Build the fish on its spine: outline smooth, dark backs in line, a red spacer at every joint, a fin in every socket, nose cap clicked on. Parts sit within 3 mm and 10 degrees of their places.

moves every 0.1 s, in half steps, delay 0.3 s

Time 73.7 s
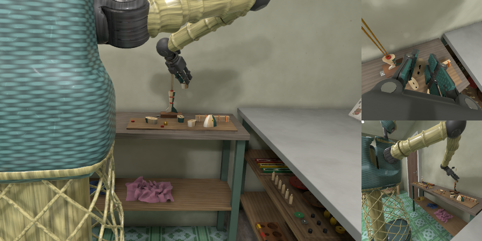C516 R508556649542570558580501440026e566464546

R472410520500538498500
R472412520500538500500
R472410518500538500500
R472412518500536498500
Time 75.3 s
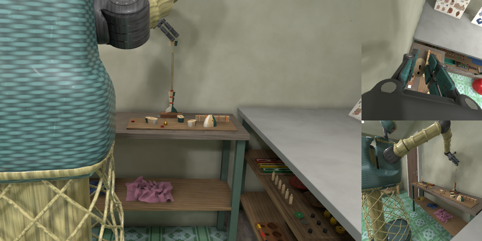C516 R491504669572570504505501400026e517432573

hold
hold
R500500498
hold
R500498498
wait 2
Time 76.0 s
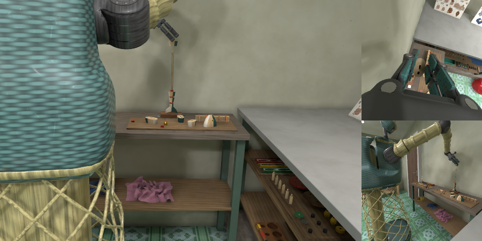C516 R491504669572570504505500400026e517432573

R498514500
R500528498
R500534500
R500530500502500502500
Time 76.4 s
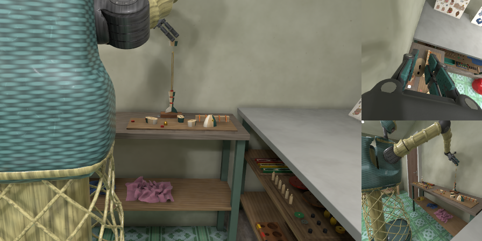C516 R491504669572570504505500400026e517432573

R498522498
R498514498
R498508498
hold
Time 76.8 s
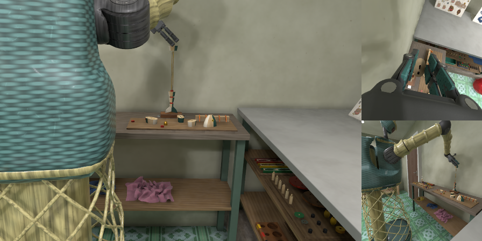C516 R491511669572570504505501400026e518434574

hold
hold
R500516500
R500538500
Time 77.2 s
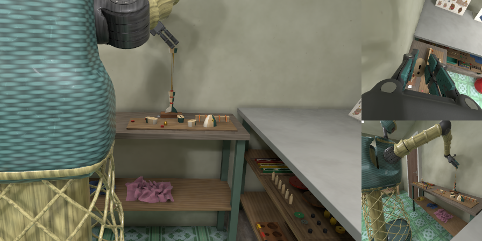C516 R491513669571570505505501400026e518435575

R500560500
R498574500
R498582500
R498580498500500500500
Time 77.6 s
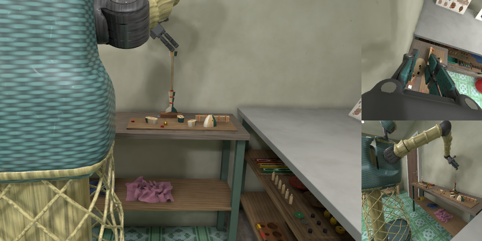C516 R491517669571570505505502400026e518437576

R498580498
R500580500
R500582500
R498580498e496546519
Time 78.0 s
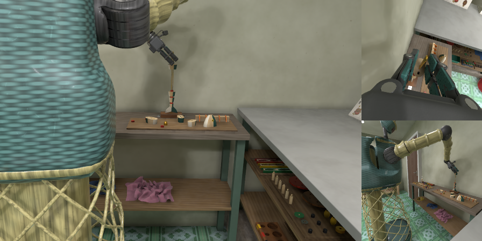C516 R491537669571570504505501400026e516445580

R498570498
R500558500
R500540500
R500524498500500500513
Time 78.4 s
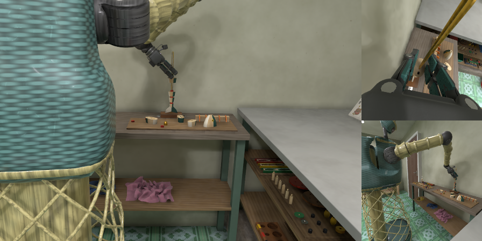C516 R491555669571570504505501400026e515454584

R500510498
hold
hold
hold
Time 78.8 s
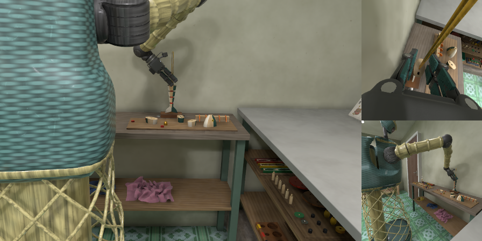C516 R491563669571570504505501400038e513460587

hold
R478494499
R453486496
R429478493500498500500
R420476486500494500490
R444484469500486500500
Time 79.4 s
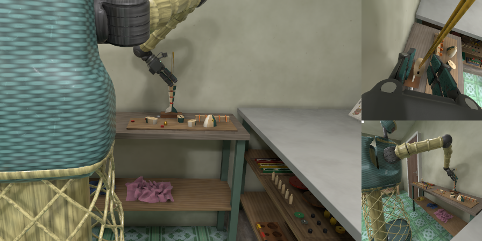C516 R490563669571570504505501400039e512460587

R480494450500478500481
R519506439500470502500e562476466
R543514438498466502494e583480456
R558520449498464500500
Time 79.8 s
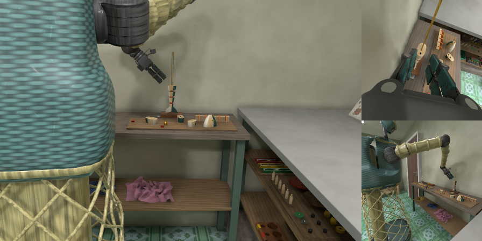C516 R475558665571570508511501401030e507455588

R566522462500464500500
R573526473498464500500
R582530480498464500500
R587530487500464502500e593512434
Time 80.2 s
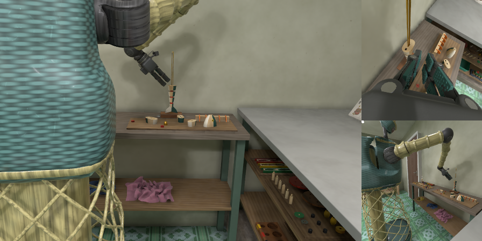C516 R483561653566570526535501406015e522451580

R585530490500464502500e594518428
R585528490500464500500e592520424
R583528490500462500500e587522421
R583528490500462500500e583524417
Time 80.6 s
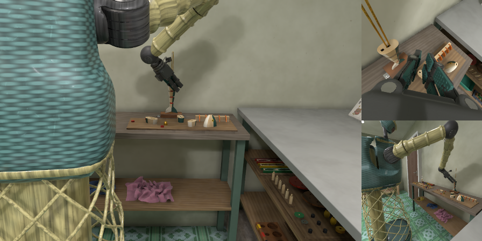C516 R500568648556571543560501420015e541451567

R583530488498464500500e580530412
R585530488500464500500
R585530490500462500500
R583528490500462500500
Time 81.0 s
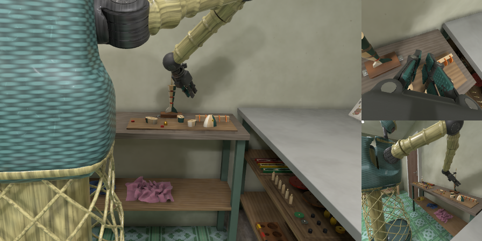C516 R516573646543571555578501437015e560456549

R583528490500464500500e554532413
R583528488500464500500e543532424
R583528488500464500500e531518438
R577526489500466500500e519508457
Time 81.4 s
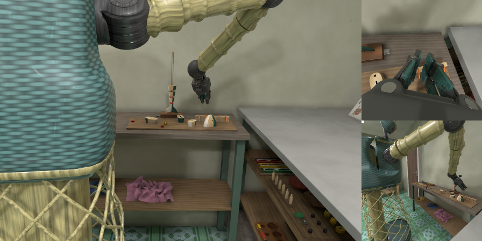C516 R537581644523572566594501465014e575463530

R565522490498472500500e509502477
R546514494498480500500e503500492
R528510497500486500500e500496498
R512502499
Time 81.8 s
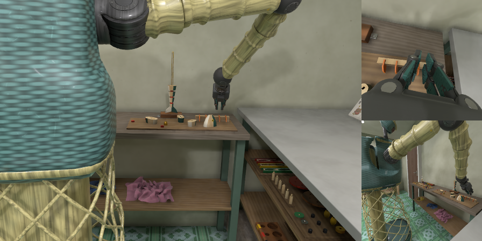C516 R555588641505572570600502492015e582467516

hold
hold
hold
R496498498
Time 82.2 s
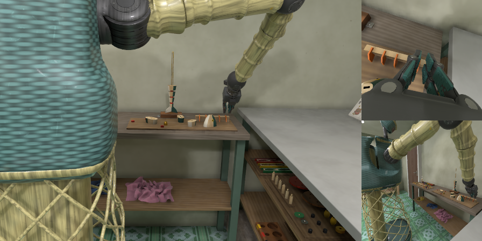C516 R563591641496572569600502504015e583466515

hold
R494498499
hold
R496500500
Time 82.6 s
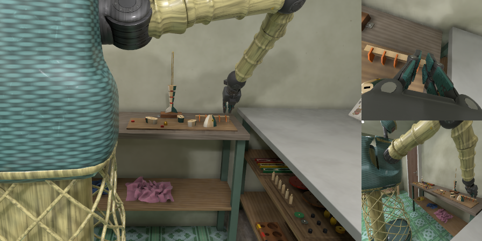C516 R563591640496572569600502503015e583466515

hold
hold
hold
R504516500
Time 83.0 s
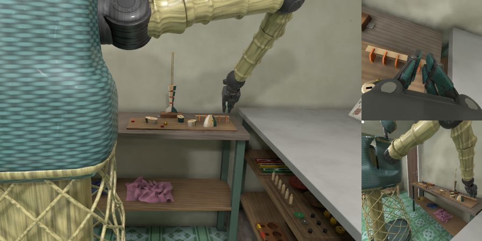C516 R562590641497572569600502503015e583466515

R506530499
R504540500
R502542500
R500532500
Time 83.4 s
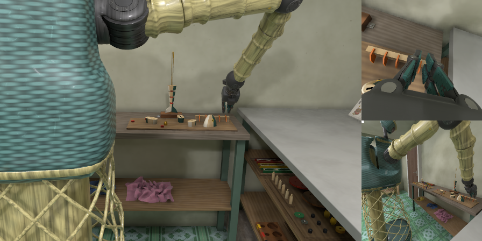C516 R562591641497572569600502503015e583467515

R498520498
hold
R494498499
hold
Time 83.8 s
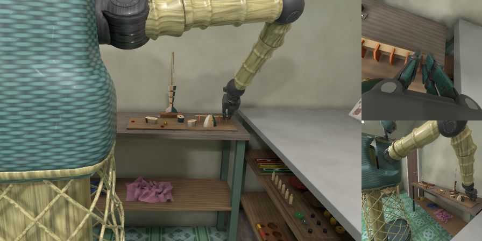C516 R564600641497572569600502503014e584475516

R494496499500500498485
hold
hold
hold
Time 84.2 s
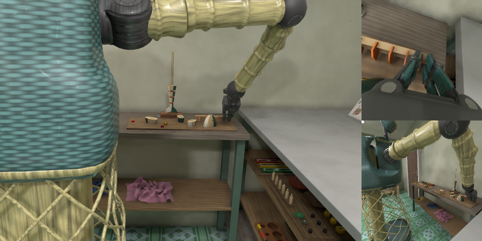C516 R564602641496572569600502503015e584476516

hold
hold
hold
hold
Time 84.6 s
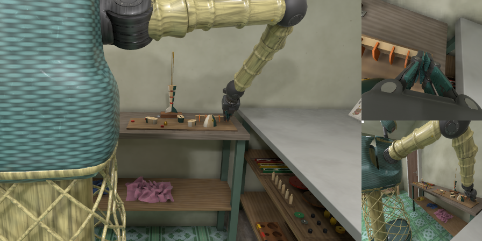C516 R563601641497572569600501503003e584476516

R500502500
hold
hold
hold
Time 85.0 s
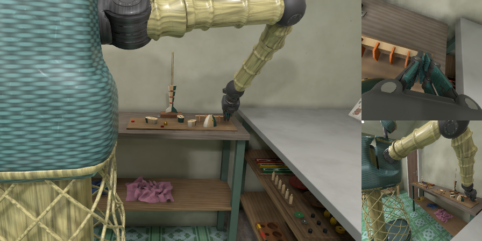C516 R563601641497572569600501503003e584476516

R502480500
R500460500
R498446500
R494444501500504500500e495456493
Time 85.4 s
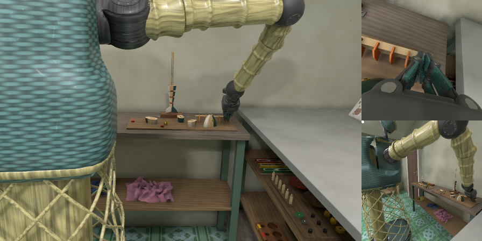C516 R563601641497572569600501503003e584476516

R472448501500512500500
R448456502500522500500
R426460505500530500500
R414460506500536500500
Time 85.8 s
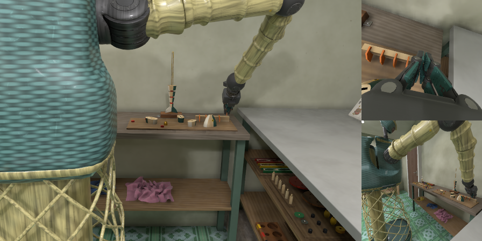C516 R563591641497572569600502502003e583467515

R410462505498538498500e474486554
R410462505498536500500e465474563
R410460505500536500500e455468574
R410462505500538500500
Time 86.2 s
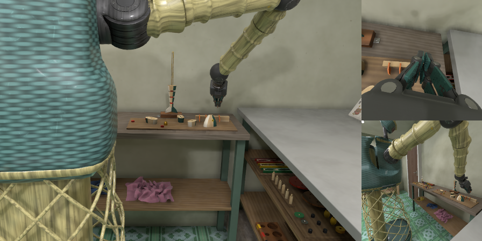C516 R549582642512572568598502481003e581464519

R412464505500538500500
R414464504500538500500
R414464504498536500500e424464584
R410460505498536500500e419468580
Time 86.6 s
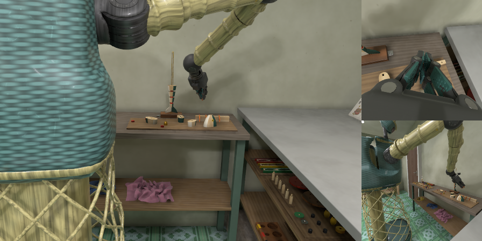C516 R529573642531572561589501454003e571457535

R410460505500538502500e415470577
R410462505500538502500e414474571
R416464508500538500500e413480567
R425466515498536500500
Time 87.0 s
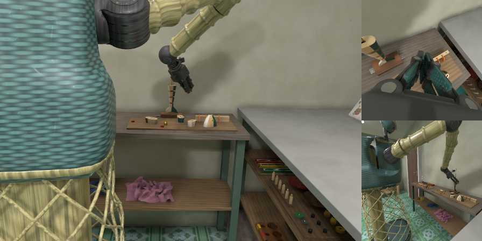C516 R510565643547573550572501431003e554449553

R435472528498536500500
R445476541500538500500
R458484553500538500500
R470488564500536502500
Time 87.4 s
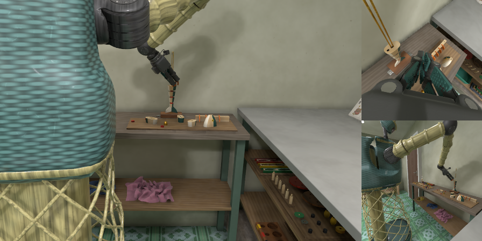C516 R492557645559573534549501413003e535444568

R482494569502532502500
R492496567502528500500
R496498553502520500500
R498500532502512500500
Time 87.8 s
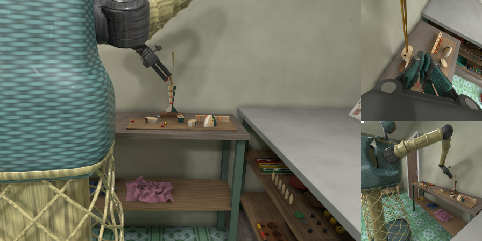C516 R482553657566574515522500402003e518446580

R500500514
hold
hold
hold
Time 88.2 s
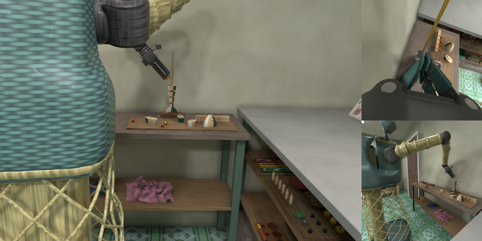C516 R481553668568574504505501400003e509451586

hold
R500514500
R502532498
R502540498e499528510
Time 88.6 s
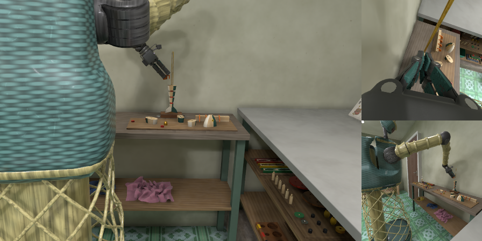C516 R481553669568573505505502400003e508451586

R500536500
R500526500
R498516498
R498508498
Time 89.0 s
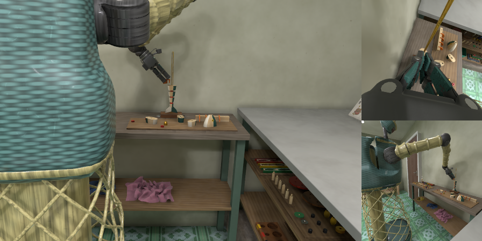C516 R481560669568573504505501400003e508455587

hold
hold
R500494498
R500482498
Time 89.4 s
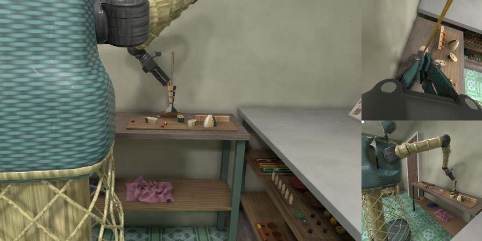C516 R481562669568573505505502400003e507457588

R500466500
R498458500
R496462500
R498474500
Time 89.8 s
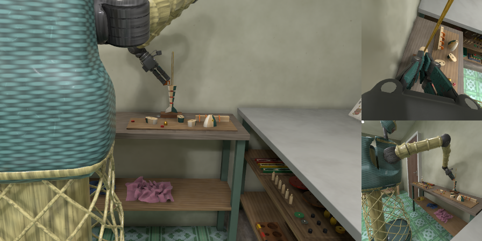C516 R481560669568573505505502400003e508456588

R500488500
R500496500
hold
hold
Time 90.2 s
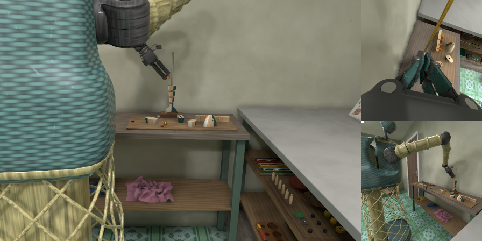C516 R481553669568574505505502400003e509452586

hold
R500516498
R502532498
R502540498
R500536498
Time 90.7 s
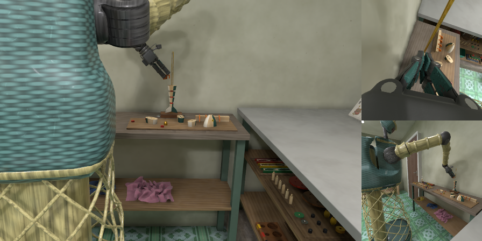C516 R481553669568573505505502400003e509452586

R498528498
R498516500
R500508500
hold
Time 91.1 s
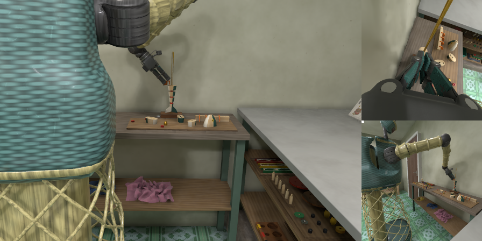C516 R481562668568573504505502400003e508456588

hold
R500510500
R500516500
R502522500
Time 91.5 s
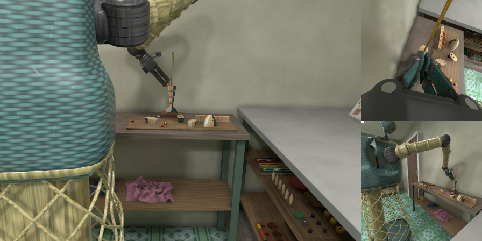C516 R481563669568573505505502400003e507457588

R502522500
R502522500
R502520500
R502516498
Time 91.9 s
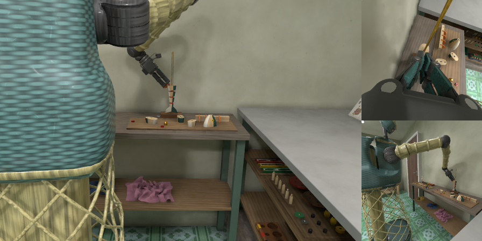C516 R481565669568573505505502400003e507458589

hold
hold
R502506500
R502500500498500504510
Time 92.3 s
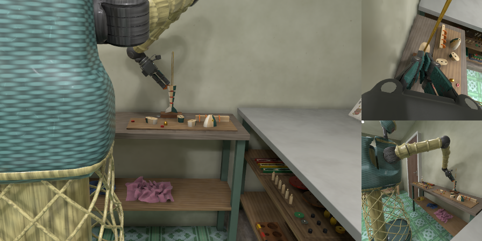C516 R481567669569572505505502400003e506459590

R502498500498500502508
hold
hold
hold
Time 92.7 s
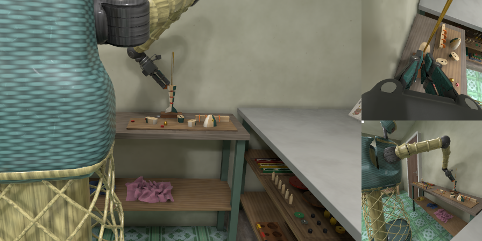C516 R481567669568573505505502400009e506459589

hold
hold
R477494497
R455490491
R443504477500498502500
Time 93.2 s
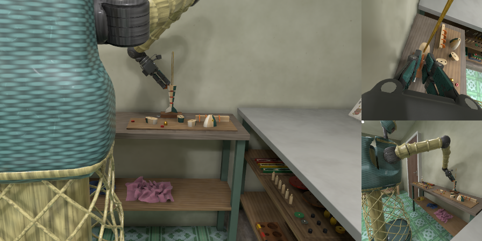C516 R481566669568573504505501400014e507459589

R441526459500496502504
R447548442500492502500e493516507
R449560432498492504505
R449564430498492504500
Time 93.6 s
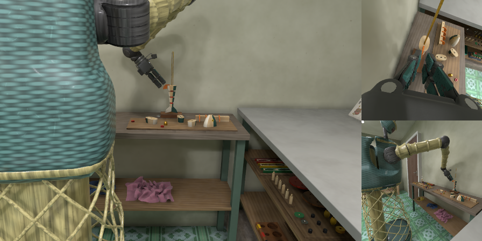C516 R473566666567574505506501400014e503458590

R447564428498490504500
R447562428498490504500
R447562430498492504504
R452560435498492504500
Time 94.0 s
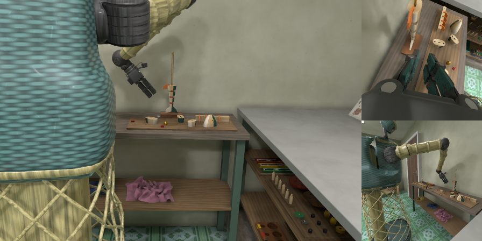C516 R462578652565575509512501401021e501462592

R459552443498492502500
R468538456498494502500
R480522472
R490512485
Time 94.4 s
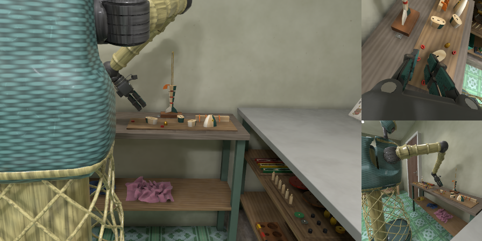C516 R452590639563577512518501402025e496467595

hold
hold
hold
hold
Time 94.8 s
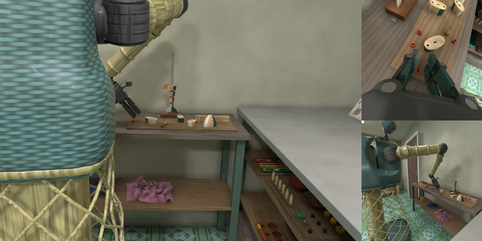C516 R446598630562577514522501402025e493471596

hold
hold
R500498500
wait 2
R500500500
hold
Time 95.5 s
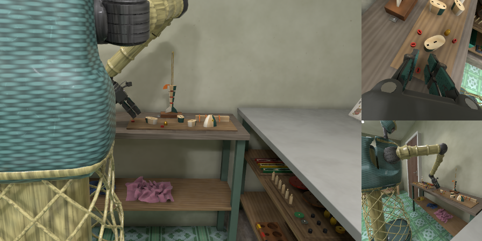C516 R446598630562578514521501402025e493471596

R500506500
R500518500e504516502
R500524498
R500524498
R498516500
hold
